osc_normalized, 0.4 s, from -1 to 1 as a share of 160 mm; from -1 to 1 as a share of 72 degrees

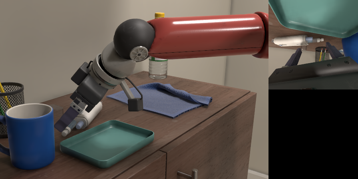R 492 350 45, 67 12 -74, -39 90 -20, 85. Camera -38 821 306, 58 -76 -29, -79 -61 1

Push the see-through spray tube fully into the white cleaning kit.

[-0.002, -0.005, -0.044, 0.000, 0.000, 0.000, -0.55]
